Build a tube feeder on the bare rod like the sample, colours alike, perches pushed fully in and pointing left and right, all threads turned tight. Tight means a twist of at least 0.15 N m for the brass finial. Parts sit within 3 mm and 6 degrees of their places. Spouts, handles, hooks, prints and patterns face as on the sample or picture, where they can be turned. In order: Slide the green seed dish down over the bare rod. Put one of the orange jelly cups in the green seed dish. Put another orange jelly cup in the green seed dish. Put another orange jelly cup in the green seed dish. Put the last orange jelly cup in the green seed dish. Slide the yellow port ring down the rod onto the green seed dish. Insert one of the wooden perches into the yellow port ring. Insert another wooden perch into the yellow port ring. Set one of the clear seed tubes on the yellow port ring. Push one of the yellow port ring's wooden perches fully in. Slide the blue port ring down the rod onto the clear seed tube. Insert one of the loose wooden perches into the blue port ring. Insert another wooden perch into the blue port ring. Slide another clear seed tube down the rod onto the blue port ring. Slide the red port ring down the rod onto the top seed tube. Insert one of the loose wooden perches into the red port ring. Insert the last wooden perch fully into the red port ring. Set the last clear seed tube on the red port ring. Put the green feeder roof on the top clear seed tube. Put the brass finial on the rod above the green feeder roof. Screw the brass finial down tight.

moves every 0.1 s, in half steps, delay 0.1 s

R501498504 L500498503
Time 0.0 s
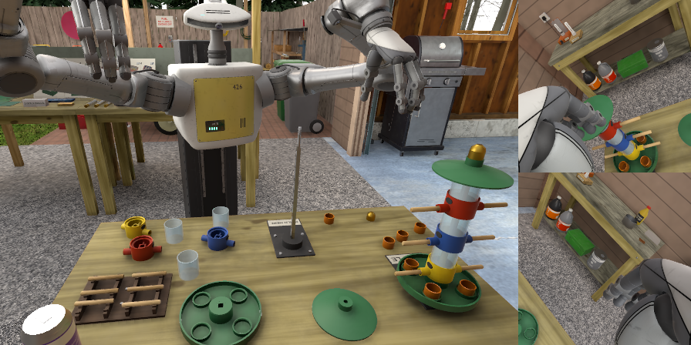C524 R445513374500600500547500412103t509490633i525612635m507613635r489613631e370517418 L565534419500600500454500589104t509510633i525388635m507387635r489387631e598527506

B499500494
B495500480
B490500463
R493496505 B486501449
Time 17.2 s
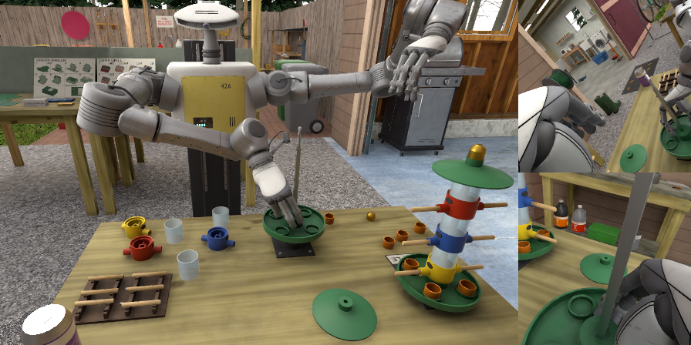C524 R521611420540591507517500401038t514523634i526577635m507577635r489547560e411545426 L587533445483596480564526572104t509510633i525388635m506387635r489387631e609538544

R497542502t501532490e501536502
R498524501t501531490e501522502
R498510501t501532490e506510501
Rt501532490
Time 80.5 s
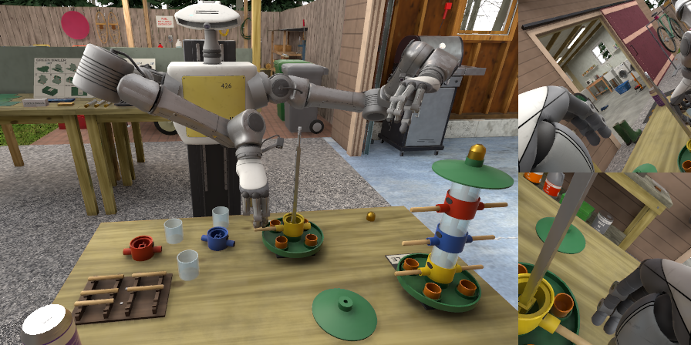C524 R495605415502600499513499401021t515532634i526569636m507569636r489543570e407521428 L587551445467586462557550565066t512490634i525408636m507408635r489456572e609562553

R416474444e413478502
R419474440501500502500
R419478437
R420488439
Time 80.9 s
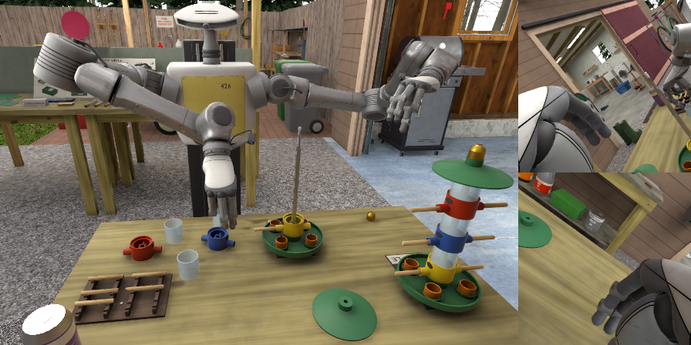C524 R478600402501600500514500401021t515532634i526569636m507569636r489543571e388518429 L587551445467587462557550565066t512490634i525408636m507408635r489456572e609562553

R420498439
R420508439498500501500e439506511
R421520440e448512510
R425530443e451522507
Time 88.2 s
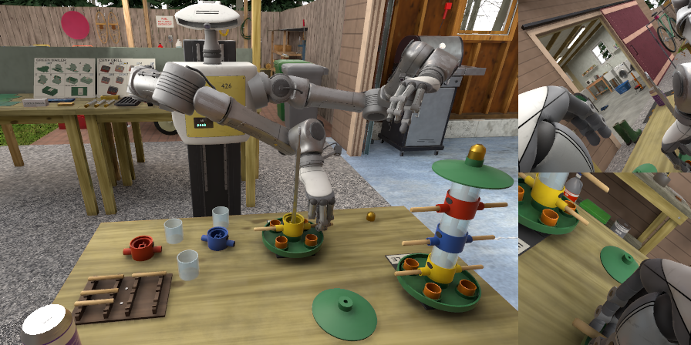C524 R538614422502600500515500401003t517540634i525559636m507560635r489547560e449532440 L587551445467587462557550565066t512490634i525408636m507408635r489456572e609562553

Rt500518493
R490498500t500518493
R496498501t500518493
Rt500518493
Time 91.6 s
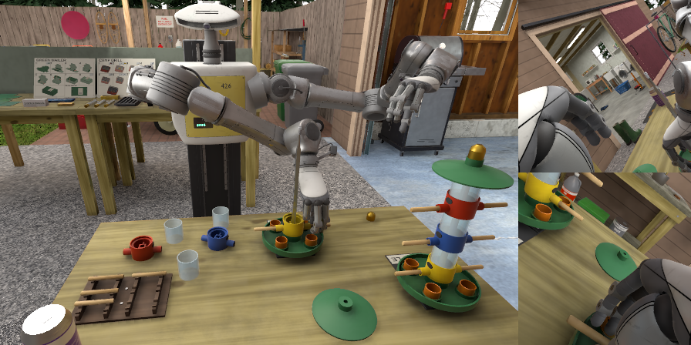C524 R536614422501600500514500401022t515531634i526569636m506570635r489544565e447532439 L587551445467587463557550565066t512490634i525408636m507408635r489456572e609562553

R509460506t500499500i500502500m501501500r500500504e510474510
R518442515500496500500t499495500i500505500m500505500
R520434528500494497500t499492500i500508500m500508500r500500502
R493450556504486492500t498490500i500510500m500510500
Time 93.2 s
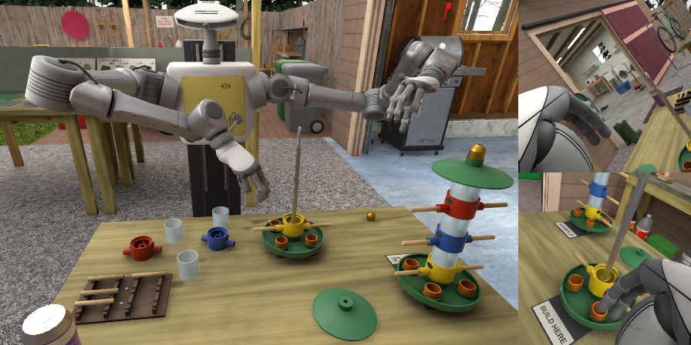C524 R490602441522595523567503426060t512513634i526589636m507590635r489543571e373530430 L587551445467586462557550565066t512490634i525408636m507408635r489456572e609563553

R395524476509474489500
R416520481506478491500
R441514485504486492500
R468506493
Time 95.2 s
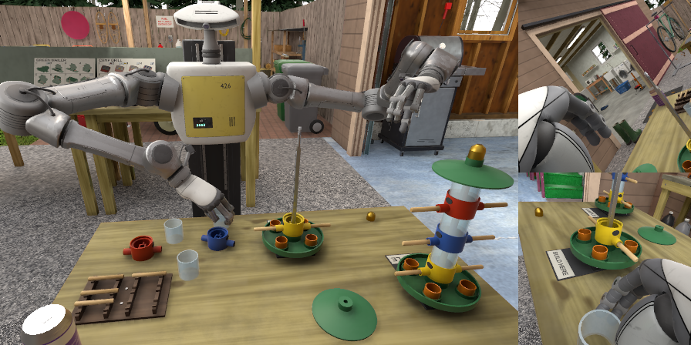C524 R472620440525591534580500440043t514520634i526580636m507580635r489543571e355545436 L587551445467587462557550565066t512490634i525408636m507408635r489456572e609563553

Rm500495500
R498494501t500506499i499496499m500498499
R503470498500504500500t501516497i499491498m500496498r500500497
R511442492500510500500t502524495i499489498m500492497
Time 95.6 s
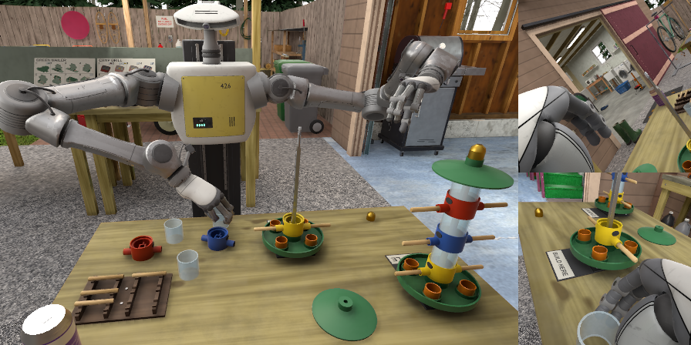C524 R473616440526591533579500438040t514521634i526578635m507577635r489543570e355543436 L587551445467587463557550565066t512490634i525408636m507408635r489456572e609563553

R523418484500518500500t502523495i499489498r500500497
R532404480500522500500t502522495i499488497m499490497r500500497
R535398477500526500500t502522495i498487497r500500497e533432494
R535400477500528500500t502522495r500500497e537428496
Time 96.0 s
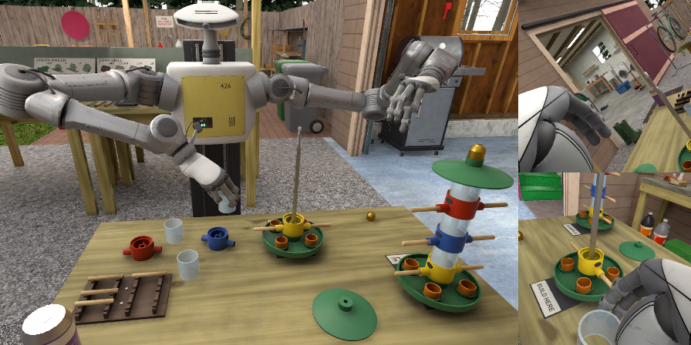C524 R479598435531590529568501427039t514522634i526577635m506577635r489543566e359530435 L587551445467587463557550565066t512490634i525408636m507408635r489456572e609562553

R536400475497526500500t502522495r500501497e536428499
R536400475497526500500t502522495m500491497r500501497e538430502
R535398477500526500500t501522495r500501497e541428506
R535400477500526500500t501522495e543428509
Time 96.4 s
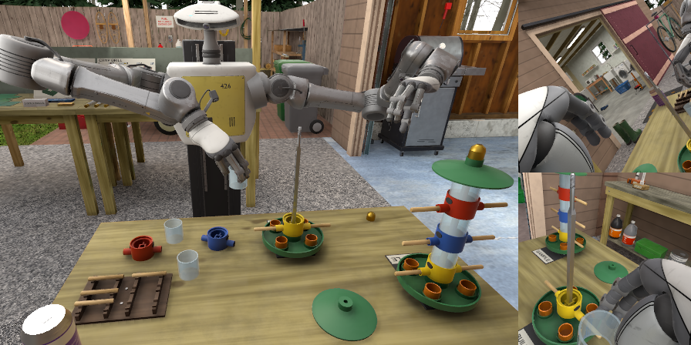C524 R488576429536591522552500415039t514521634i525577635m506577635r489544562e367514436 L587551445467587463557550565066t512490634i525408636m507408635r489456572e609563553

R537400476500528500500t501522495r500501498e547428511
R537400476500528500500t501522495e548430515
R534400476497526500500t501522495r500502499e550432519
R534400476497526500500t501522495e551436520
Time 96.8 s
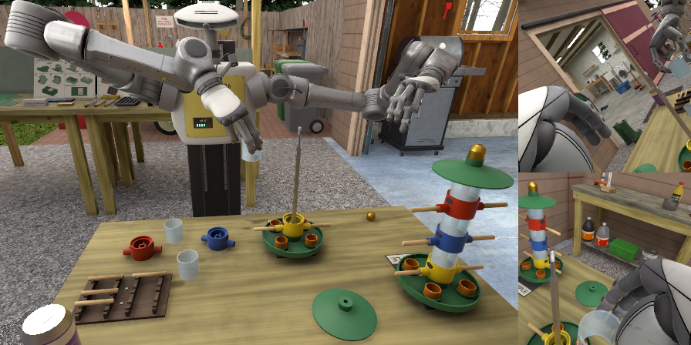C524 R496555423540591515534501406039t514521634i525577635m506577635r489546560e377499439 L587551445467587463557550565066t512490634i525408636m507408635r489456572e609562553

R538402478498526501500t501522495e557440521
R541408481500524500500t501522495e561448521
R551430489499518498500t501522495e568460516
R562452498497512500500t501522495
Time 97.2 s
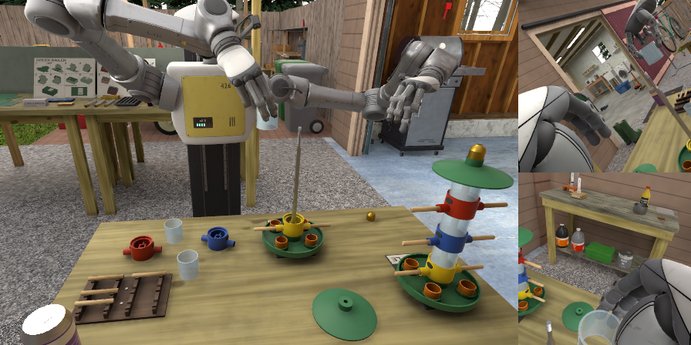C524 R506536418542591508517501402039t514521634i525577635m506577635r489547560e390487444 L587551445467587463557550565066t512490634i525408636m507408635r489456572e609562553

R569476505t501522495
R571496511t501522495
R549524510499502498500t501522495
R521546505t501522495
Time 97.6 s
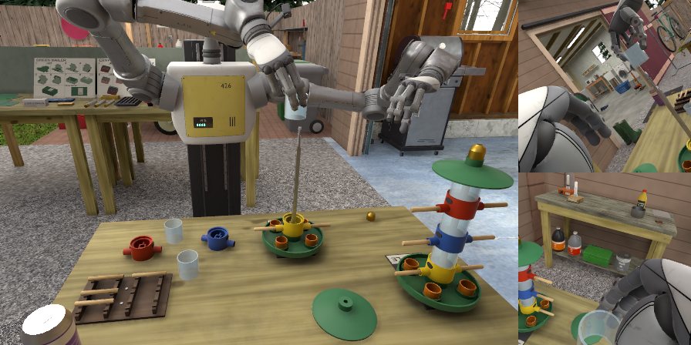C524 R521537420541591506514500401039t514521634i525577635m506577635r489547560e405486443 L587552445467587463557550565066t512490634i525408636m507408635r489456572e609562553

R504562502t500522495e515528482
R497574502t500522495e511534480
R497586502t500522495e512544475
R498596501t500522495e514554471
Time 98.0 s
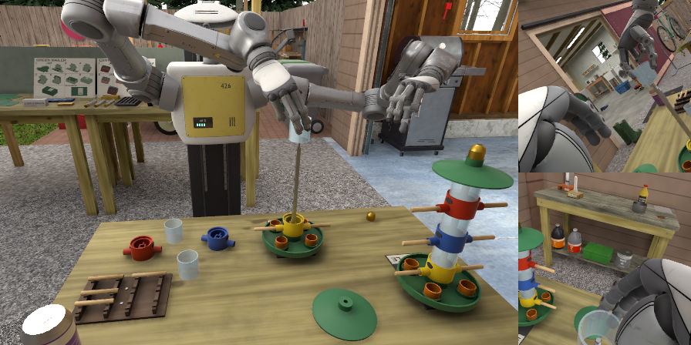C524 R521552420542591506514500401039t514521634i525577635m506577635r489547560e407493439 L587551445467587462557550565066t512490634i525408636m507408635r489456572e609562553

R498598501t500522495e514560471
R497600502t500522495e514564471
R497598502t500522495e515566472
R497598502t500522495e516570474
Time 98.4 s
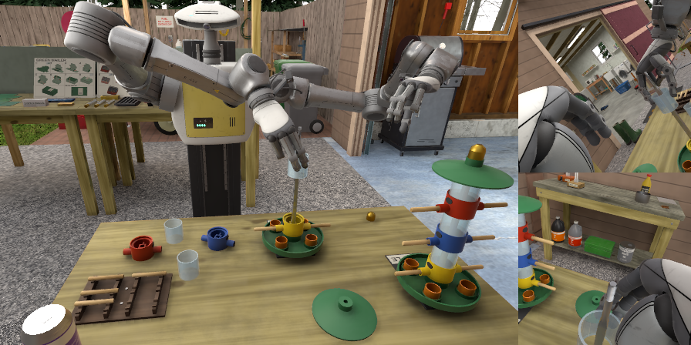C524 R521574419542591506514500401039t514521634i525577635m506577635r489547560e410506433 L587551445467587462557550565066t512490634i525408636m507408635r489456572e609562553

R497598502t500522495e515572477
R498594501t500522495e515574480
R497576502t500522495e511562485
R496554501t500522495
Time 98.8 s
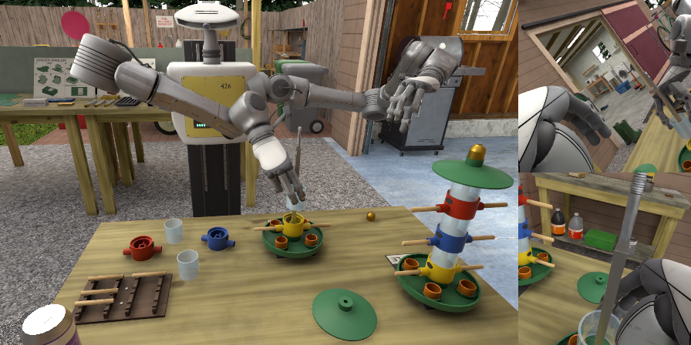C524 R521594420542591506514500401039t514521634i525577635m506577635r489547560e412521429 L587551445467587463557550565066t512490634i525408636m507408635r489456572e609562553

R498526501t500522495
R498508501t500522495
Rt500522495
Rt499522495
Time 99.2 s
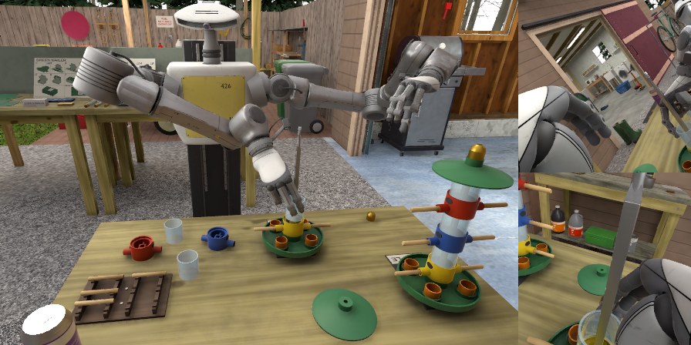C524 R521598420542591506514500401039t514521634i525577635m506577635r489547560e413524428 L587551445467587463557550565066t512490634i525408636m507408635r489456572e609562553

Rt499522495
R497498502t499522495
R495500503t499522495
R494506502498500501500t499522495
R496510501t499522495
R498512501t499522495
R498512501t499522495m501491497
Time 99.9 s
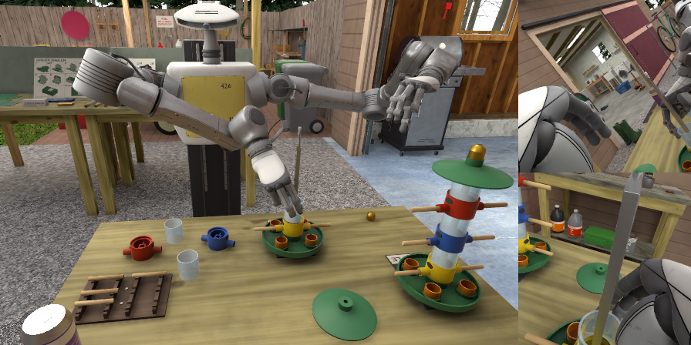C524 R521600420541591505514499401039t514521634i525577635m506577635r489547560e413526428 L587551445467587462557550565066t512490634i525408636m507408635r489456572e609562553

Rt499522495
Rt499522495
Rt499522495
Rt499522495
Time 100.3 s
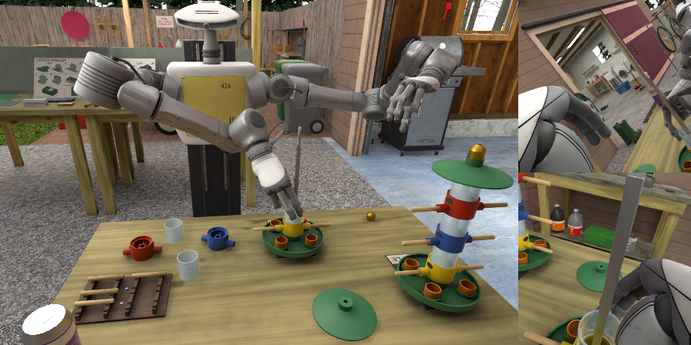C524 R521601420541591505514499401040t514521634i526578635m508577635r489547560e413527428 L587551445467587463557550565066t512490634i525408636m507408635r489456572e609562553

Rt499517497i499491498m500493498
Rt500506499i500497499m500498499
R500498503t500499500i500501500m500501500
hold
Rt500499500i499500500
R497498502i500501500m500501500
Rt500498500i500503500m500503500
Rt499494500i500508500m500509500r500499503
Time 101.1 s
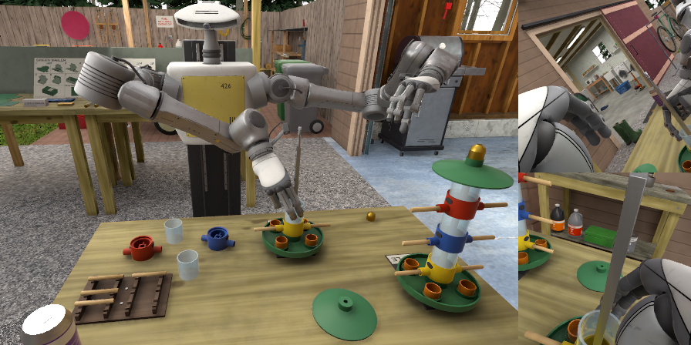C524 R521601420541591505514499401044t513519634i526580635m507579635r489547560e413527428 L587551445467587462557550565066t512490634i525408636m507408635r489456572e609562553

Rt499493500i500508500r500499506
R496496501t499496500r500499506
R476492497t500499500m499502500r500499506
R451488493r500498505e456488497
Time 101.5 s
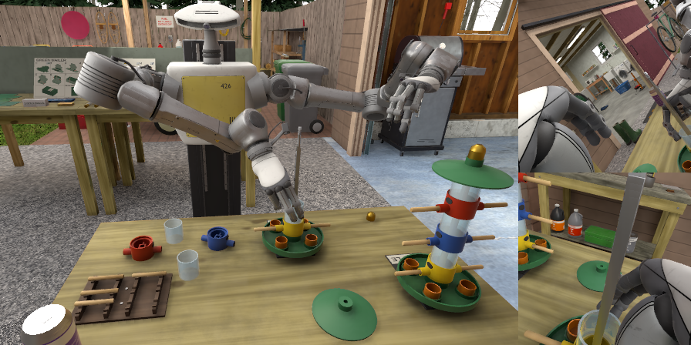C524 R520601420541591505514499401059t512513634i526588635m507588635r489545566e411526427 L587551445467587462557550565066t512490634i525408636m507408635r489456572e609562553

R433490491501500502500e442484497
R427492490t500502500i500499500m500499500r500499502e438484499
R443500492498500511500t501505500i500495500m500496500
R465510495496500522500t501508500i500492500m500492500
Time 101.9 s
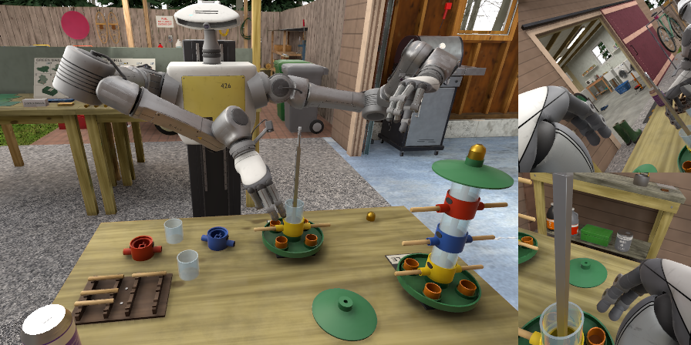C524 R506599418540591505514500401057t513514634i526588635m507588635r489543571e399522428 L587551445467587462557550565066t512490634i525408636m507408635r489456572e609562553

R484516499496500530500t502510500i500490500m500490500
R494518499496500532500t502510500i500490500m500489500
R494518499495500535500t502509500i500495500m500490500
R493520500494500533500t500502500i500495500m500495500e569474518
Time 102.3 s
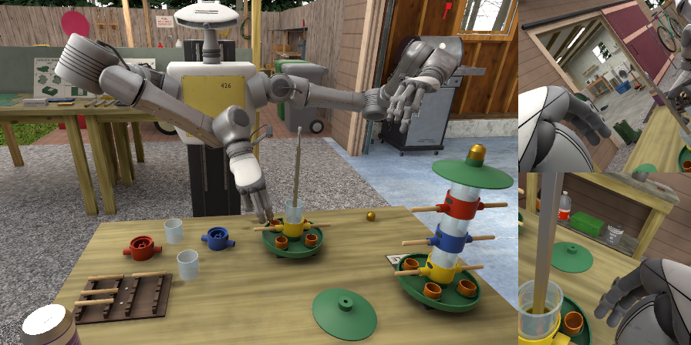C524 R503603417519598503514500401033t514526634i526575636m507575635r489543571e410516430 L587552445467587463557550565066t512490634i525408636m507408635r489456572e609562553

R497524502495500528500t500502500i500496500m500497500
R501526502497500520500t500499500i500499500m500499500
R504532502498500511500t501509498i499496499m500495499r500500499
R506534501t500501500i500499500m501500500r500500501
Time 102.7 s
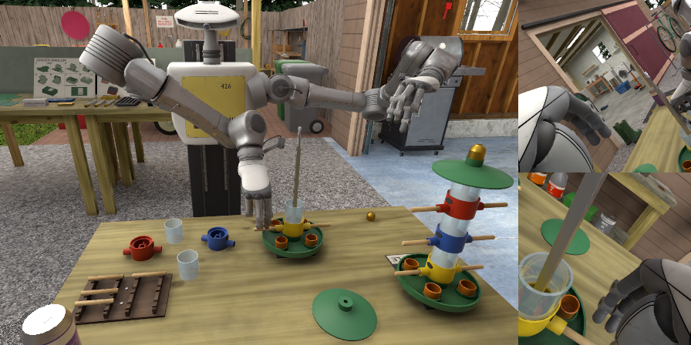C524 R502609417501600501514500401027t515528634i526572635m507571635r489543571e420516432 L587551445467587462557550565066t512490634i525408636m507408635r489456572e609562553

R504524502t500502500i500498500m500499500r500500501
Rt500510497i499494498m500495498r500500498
Rt500500501i500501500m500501500r500500499
Rt499496501i500501501m500501501
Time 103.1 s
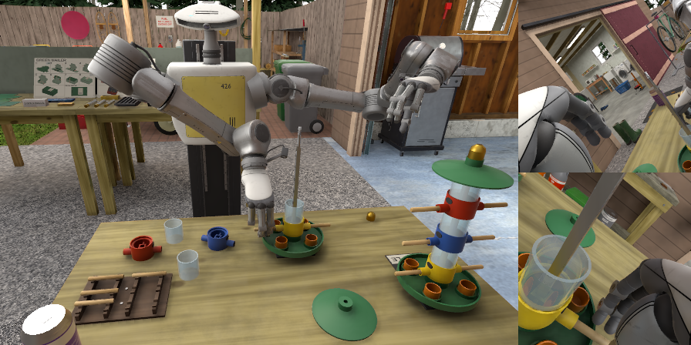C524 R503614417500600500514500401014t516536632i525567634m507566634r489543570e421518431 L587551445467587463557550565066t512490634i525408636m507408635r489456572e609562553

R498498501t499497502i501499501m500499501r500500501
Rt500503500i500496500m500496500r500500501
Ri500495500m500495500
Rt501505500i500495500m500496500
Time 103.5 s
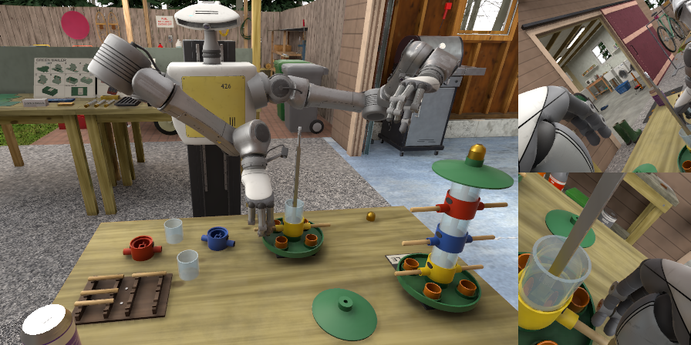C524 R503614417500600500514500401015t516534634i526566635m507565635r489543571e421518431 L587551445467587463557550565066t512490634i525408636m507408635r489456572e609562553

Ri500495500m500496500
Rt500503500i500495500m500495500
Rt501504500i500495500m500495500
Rt500499500i500494500m499500500
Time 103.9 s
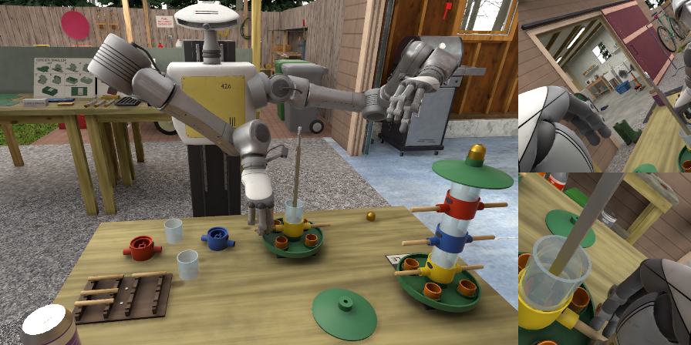C524 R503614417500600500514500401007t516537634i526561636m507560635r489543571e421518431 L587551445467587462557550565066t512490634i525408636m507408635r489456572e609562553

Rt500504499i499498499m500498499
Rt502517494i498493496m500493496r500500498
Rt503528489i497489495m499488494r500500497
Rt504530487i497486494m499487493r500500497
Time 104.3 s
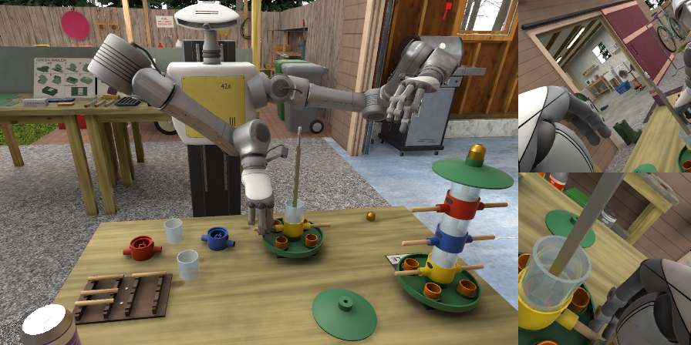C524 R503614417500600500514500401004t517539634i526559635m507559635r489543570e421518431 L587551445467587463557550565066t512490634i525408636m507408635r489456572e609562553

Rt503529487i496485494m499486493r500500497
Rt503529487r500500497
Rt503529487r500500497
Rt503529487r500501497
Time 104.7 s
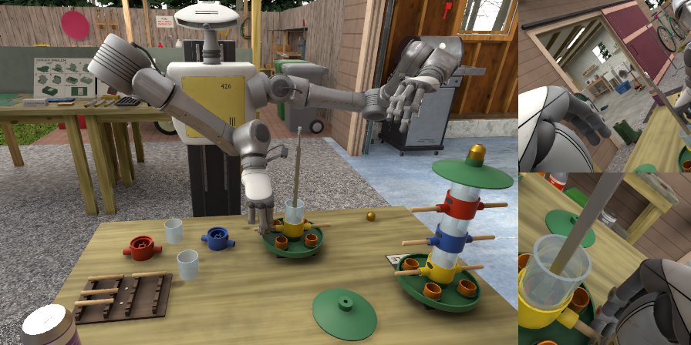C524 R503614417500600500514500401003t517540634i524559635m509559635r489543566e421518431 L587551445467587462557550565066t512490634i525408636m507408635r489456572e609562553

Rt503529487r500501497
Rt503529487r500501497
Rt503529487
Rt503529487m497486492r500501498
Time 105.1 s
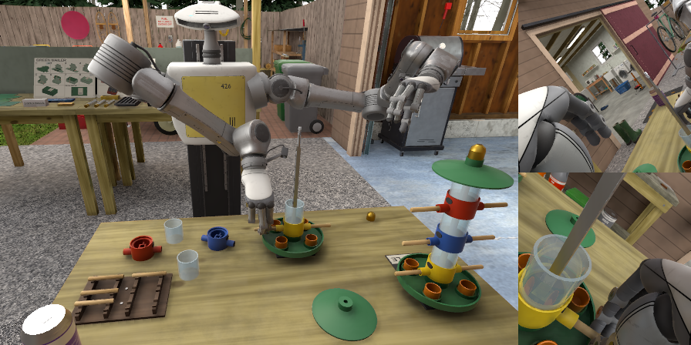C524 R503614417500600500514500401003t517540634i524559635m509559635r489545562e421518431 L587551445467587462557550565066t512490634i525408636m507408635r489456572e609562553

Rt503529487
R501498502t503529487r500502499
R507498503t503529487
R510498503t503529487m499486493
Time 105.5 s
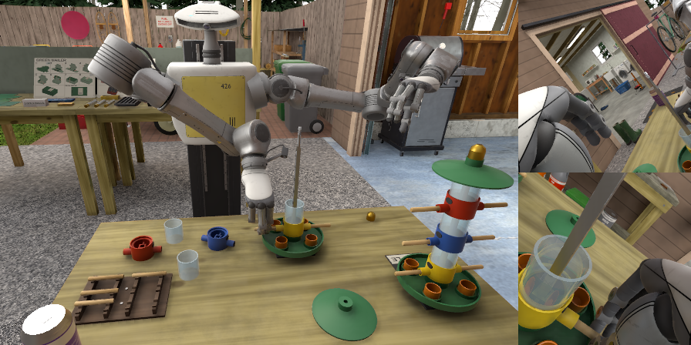C524 R503614417500600500514500401003t517540634i524559635m507559634r489546560e422519431 L587551445467587462557550565066t512490634i525408636m507408635r489456572e609562553

R511498502t503529487
Rt503529487
Rt503529487i499486494
R508496504t502530487
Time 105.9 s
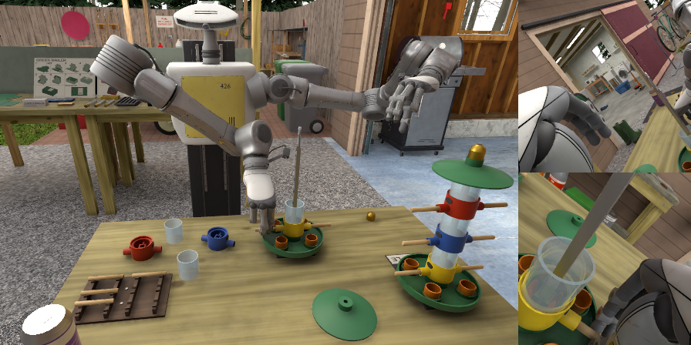C524 R503614417499600500514501401002t517539634i524558635m508558635r489547560e423519431 L586551445467587463557550565066t512490634i525408636m507408635r489456572e609562553

Rt502530487
Rt502530487i497487495
R502496503t503530487
R497496502t503530487e501494502
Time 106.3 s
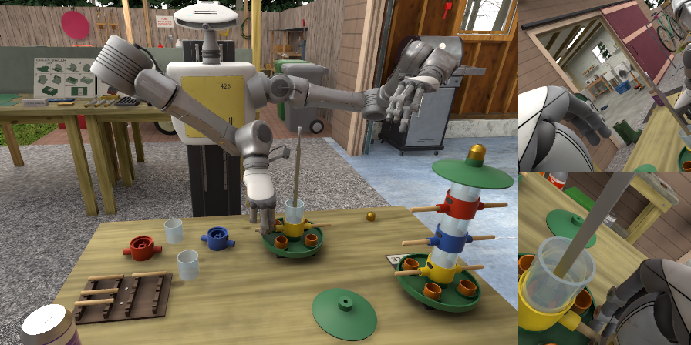C524 R503614417499600500514500401003t517539634i526558636m508558635r489547560e422519431 L587551445467587463557550565066t512490634i525408636m507408635r489456572e609563553

Rt503530487i496487494e501494502
Rt502525489i497489495m498488494
R498498501t501511496i499495498m499495497
Rt500499500i501500500m501500500
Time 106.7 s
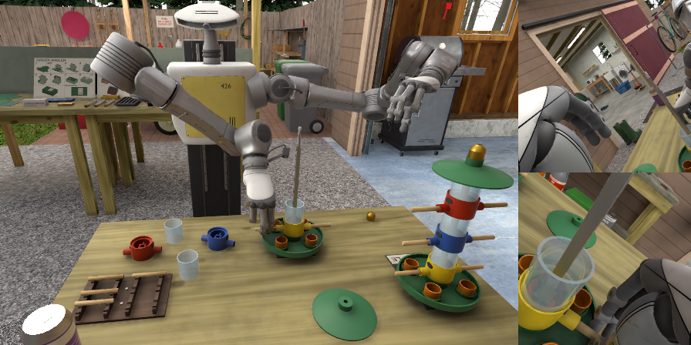C524 R503614417500600500514500401003t517539634i526559636m507558635r489547560e422518432 L587551445467587462557550565066t512490634i525408636m507408635r489456572e609562553

R497498502i500501500m500501500
Ri500501500m500501500
Rt500500499i500501500m500501500
Rt500499500i500502500m500502500
Rt499495500i500507500m500507500r500499502
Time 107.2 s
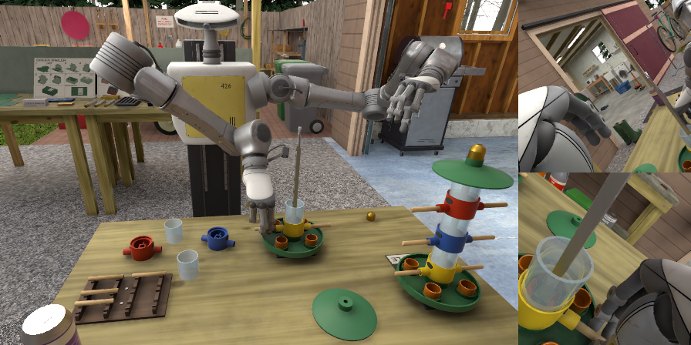C524 R503614417500600500514500401008t516537634i526561636m508561635r489547560e422518431 L587551445467587462557550565066t512490634i525408636m507408635r489456572e609562553

Rt499493500i499509500m499509500r500498505
Rt499496500i499506500m499506500r500499506
R496490501t500499500r500499506
R490476500r500499505
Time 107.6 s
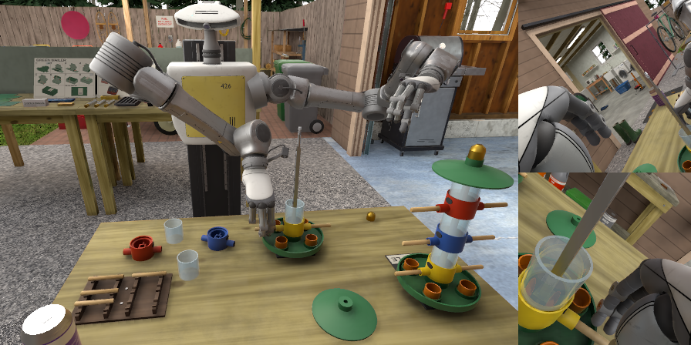C524 R503613417500600500514500401021t515531634i525569636m507569635r489545567e422517432 L587551445467587463557550565066t512490634i525408636m507408635r489456572e609562553

R472464498r500498504
R445460495499500498500
R427470493501500492500t499497500i500504499m500504500
R419486496505500482500t499494500i500507499m500508500e394502489
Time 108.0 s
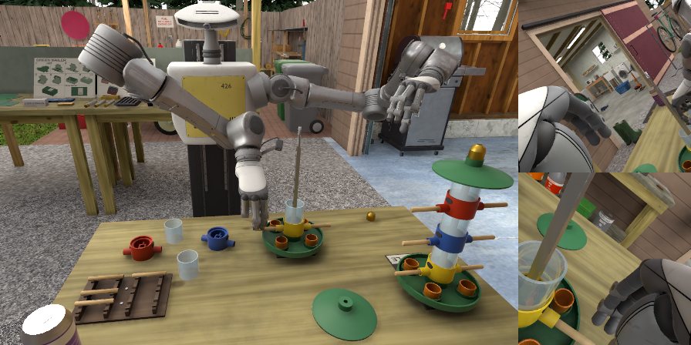C524 R493606416503600500514500401022t515531634i525570635m507570635r489543571e409512431 L587551445467586462557550565066t512490634i525408636m507408635r489456572e609562553

R420500500505500472500t498491500i500510500m500510500e380522489
R421508507504500468500t498490500i500511500m500511500
R423512508506500467500t498489500i500511500m500511500
R421512507506500467500t498489500i500511500m500511500
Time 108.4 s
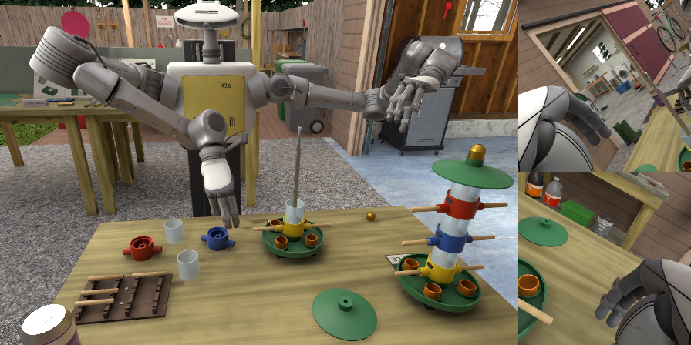C524 R479607417522598503514499401044t514521634i525582635m507582635r489543571e380520430 L587551445467586462557550565066t512490634i525408636m507408635r489456572e609562553

R433510506505500469500t498490500i500509500m500509500e381554523
R449508504504500478500i500506500
R469506505504500488500
R487502502503500493500
